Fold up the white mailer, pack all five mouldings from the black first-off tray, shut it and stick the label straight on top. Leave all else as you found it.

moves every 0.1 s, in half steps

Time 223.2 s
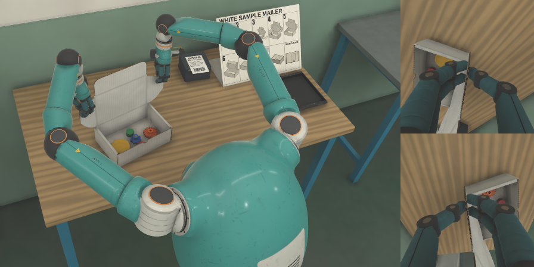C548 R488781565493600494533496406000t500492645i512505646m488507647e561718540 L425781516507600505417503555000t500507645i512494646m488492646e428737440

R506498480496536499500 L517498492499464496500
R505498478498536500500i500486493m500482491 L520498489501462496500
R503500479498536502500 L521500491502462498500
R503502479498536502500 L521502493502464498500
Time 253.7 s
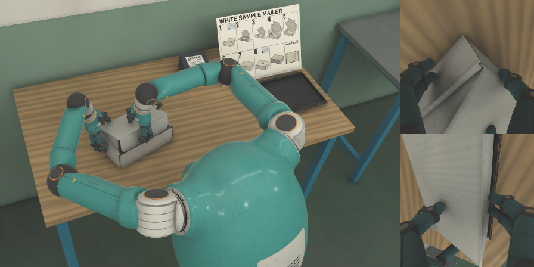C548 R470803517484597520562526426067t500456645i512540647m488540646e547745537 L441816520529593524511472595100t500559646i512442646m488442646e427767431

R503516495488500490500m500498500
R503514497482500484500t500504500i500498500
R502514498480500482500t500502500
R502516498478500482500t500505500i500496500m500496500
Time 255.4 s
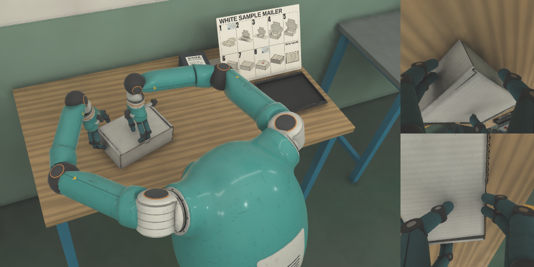C548 R471805516502600498564497423040t500471645i512528647m488528647e543747534 L439814522529593524510472595096t500559646i512448646m488444646e427766433

R503452497512498510500t500508499i500494499m500494499 L497444505i500505500
R507446503512500510500t500503500i500496500m500496500 L498434502500496500500i500504500
R525462529521506510500t500505500i500495500m500495500 L504450499494484499500i500504500
R544482562529512512500t500501500i500499500m500499500 L506474501489472498500i500505500
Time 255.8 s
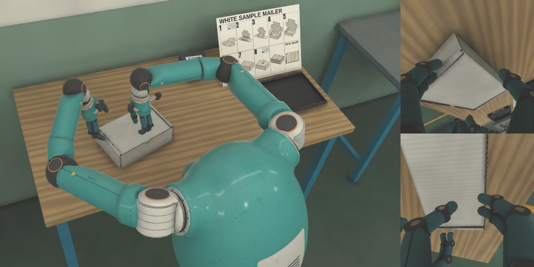C548 R473795518495599510562511423030t500476645i512524647m488524647e547741537 L439802522527593524505473596093t500559646i512454647m488443646e426759434

R556494576531514512500t500511497i500492498m500493498 L509486502487466499500
R558494577531514512500t500501500i500498500m500498500 L511488502487466499500i500505500
R556494576531514512500t500505499i500496499m500496499 L511488502485466499500i500505500
R556494576531514510500t500496502i500502501m500501501 L509486502485464499500i500505500
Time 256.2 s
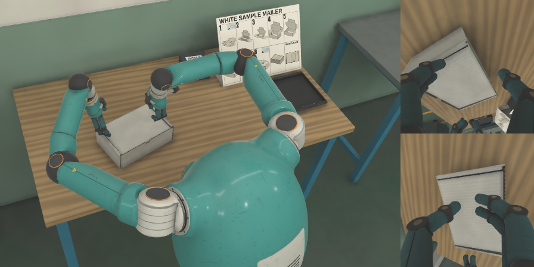C548 R486793536487593534552536422022t500481644i512520646m488520646e562738544 L441799523522595522480483596091t500559646i512459647m488443646e427757436

R556496578531514510500t500497501i500501501 L509486502487464499500i500505500
R556500578533514511500 L510488500487466499500i500505500
R556504576533514511500e558496512 L509488502487466499500i500505500
R556506576531514510500e555498508 L509486502487466499500i500505500
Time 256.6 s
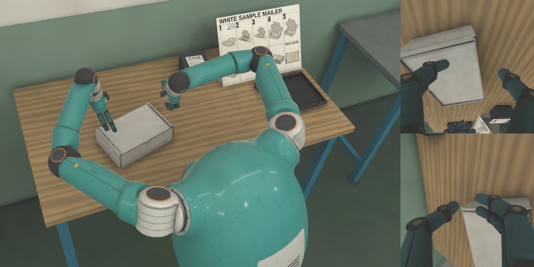C548 R498793553485581557540558429026t500478645i512521647m488521646e576737547 L443796523518597518455492589088t500559646i512465647m488443646e428754439

R554508576531514510500e555506506 L509488502487466499500i500505500
R554510578533514511500e552512505 L509486502487468499500i500505500
R554516578533514511500e550516503 L506494501492480500500i500506500
R556520576531514512500e546520502 Li500506500
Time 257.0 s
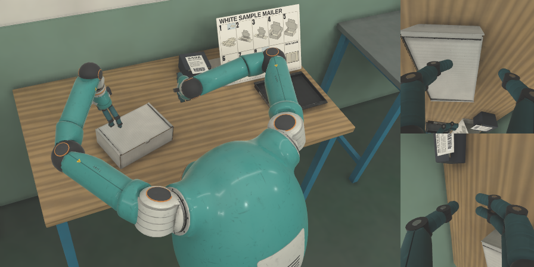C548 R510795571486563576527576441026t500478645i512521647m488521646e587739548 L444794523515598514436499577085t500559646i512470647m488443646e430752442

R554520576531514512500e541522499 Li500506500
R551524573531512510500e534528499 Li500506500
R542516560526510508500e520518498 L498498500500500500500i500506500
R533518546520510508500e502496500 Li500506500
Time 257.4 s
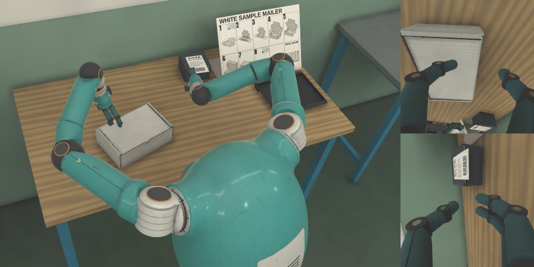C548 R521798587490544589517589458026t500478645i512521647m488521646e595744548 L444794523515598514436499577082t500559646i512478647m488443646e430752442

R527514539518508506500e476458501 L500500500i500506500
R530514544515506505500e461434500 Li500506500
R544520562509504504500e469434497 Li500506500
R550518569504504501500e480444494 Li500506500
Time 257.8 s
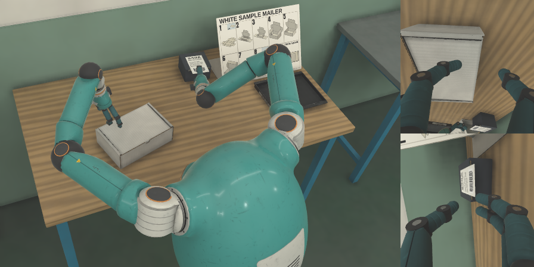C548 R528802598492533594511594468026t500478645i512521647m488521646e589732548 L444794523515598514436499577078t500559646i512484647m488443646e430752442

R534510542e487468495 Li500506500
R511504512 Li500506500
R500502500498500500500 Li500506500
Li500506500
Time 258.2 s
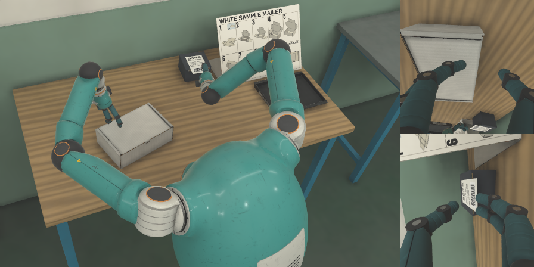C548 R532803603492533594511594468026t500478645i512521647m488521646e587728547 L444794523515598514436499577075t500559646i512491647m488443646e430752442

Lt500486500i500505498m500507501
Lt500491500i500503499m500503500
Lt500490500m500505500
Lt500494500m500505500
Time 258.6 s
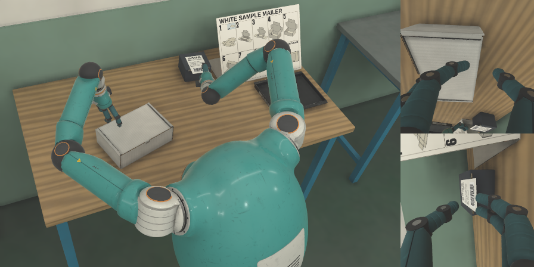C548 R533803603492533594510594467026t500478645i512521647m488521646e588728547 L444794523515598514436499577061t500549646i512496646m488447647e430752442

Lt500494500m500505500
Lt500495499m500505500
Lt500495500m500505500
Lt500495500m500505500
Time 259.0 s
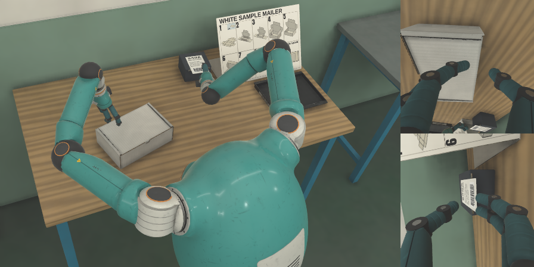C548 R533803603492533594511594467026t500478645i512521647m488521646e588728547 L444794523515598514436499577051t500543645i512496646m488453647e430752442

Lt500495500m500505500
Lt500495500m500505500
Lt500495500m500505500
Lt500495500m500505500
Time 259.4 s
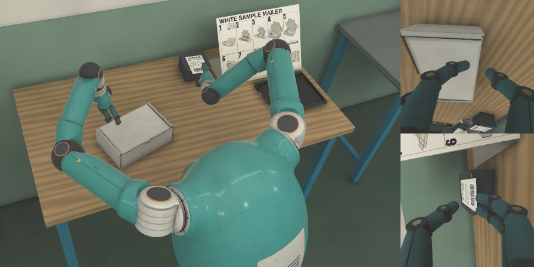C548 R533803603492533594511594467026t500478645i512521647m488521646e588728547 L444794523515598514436499577043t500537646i512496646m488459647e430752442

Lt500495500m500505500
Lt500495500m500505500
Lt500495500m500505500
Lt500495500m500505500
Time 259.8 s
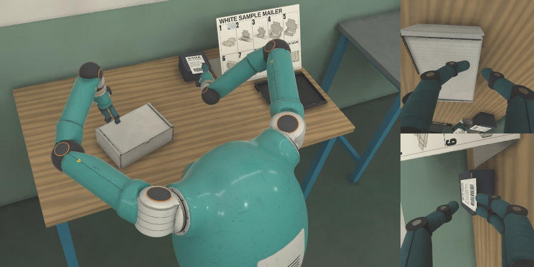C548 R533803603492533594511594467026t500478645i512521647m488521646e588728547 L444794523515598514436499577034t500531646i512496646m488464647e430752442

Lt500495500m500505500
Lt500495500m500505500
Lt500495500m500505500
Lt500495500m500505500
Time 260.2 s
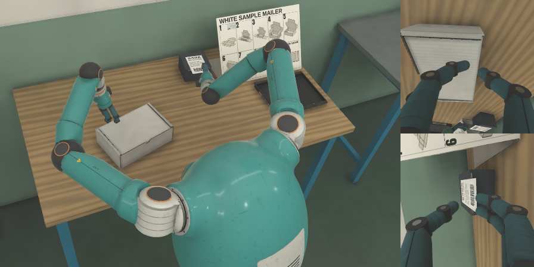C548 R533803603492533594511594467026t500478645i512521647m488521646e588728547 L444794523515598514436499577025t500525646i512496646m488470647e430752442

Lt500495500m500505500
Lt500495500m500505500
Lt500495500m500505500
Lt500495500m500505500
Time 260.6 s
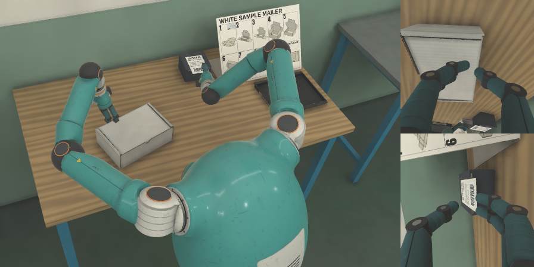C548 R532803603492533594511594467026t500478645i512521647m488521646e588728547 L444794523515598514436499577017t500519646i512496646m488476647e430752442

Lt500495500m500505500
Lt500495500m500505500
Lt500495500m500505500
Lt500495500m500505500
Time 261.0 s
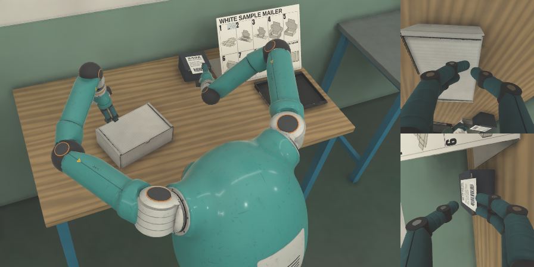C548 R532803603492533594511594467026t500478645i512521647m488521646e588728547 L444794523515598514436499577008t500513646i512496646m488481647e430752442

Lt500495500m500505500
Lt500495500m500505500
R500502500 Lt500495500m500505500
R500520510507500503500e446490496 Lm500505500
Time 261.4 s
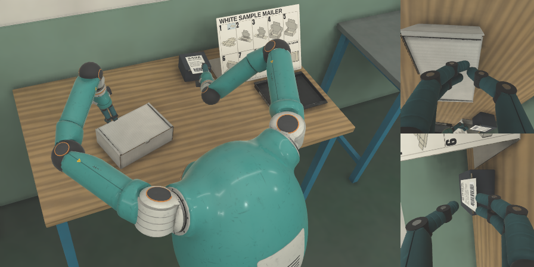C548 R533803603492533594511594467026t500478645i512521647m488521646e588729547 L444794523515598514436499577000t500507646i512496646m488487647e430752442

R499536523515502505500e402494491 Lm500505500
R497536533517502504500e406512490 Lm500505500
R497526542511500502500e450522495 Lm500505500
R496512546e481518498 Lt500495498i500503499m500503499
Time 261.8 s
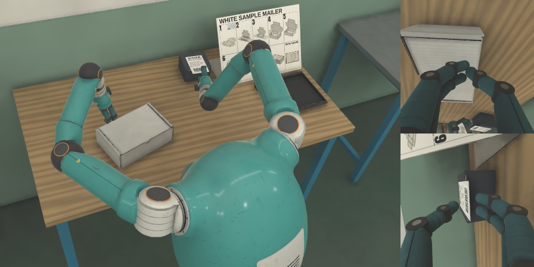C548 R532810610492523597508597477026t500478645i512521647m488521646e571730546 L444794523515598514436499577000t500506646i512495646m488493647e430752442

R499504531 Lt500486493i500510496m500509496
Lt500480488i500516492m500514492
Lt500482489m500513493
Lt500489494i500510495m500508496
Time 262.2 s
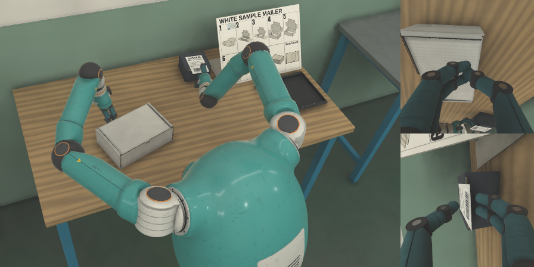C548 R531811614492523597508597477026t500478645i512521647m488521646e570731546 L444794523515598514436499577000t500501643i512497646m488496645e430752442

Rt500505500i500494500m500495500 Lt500495497i500505498m500503499
Lt500502500i500500501m500497501
Rt500505500i500494500m500495500 Li500500501
Rt500505500i500494500m500495500 Li500500499
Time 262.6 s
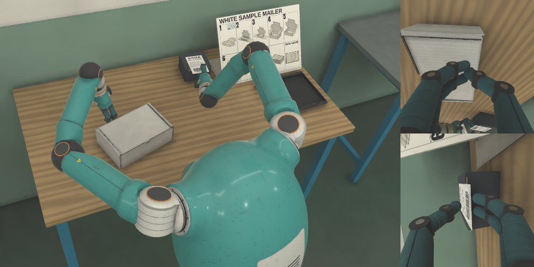C548 R531811614492523597508597477016t500482645i512516647m488517647e570731546 L444794523515598514436499577000t500504644i512496647m488494646e430752442

Rt500505500i500494500m500495500 Li500501499
Rt500505500i500494500m500495500
Rt500505500i500494500m500495500 Lm500501500
Rt500505500i500494500m500495500
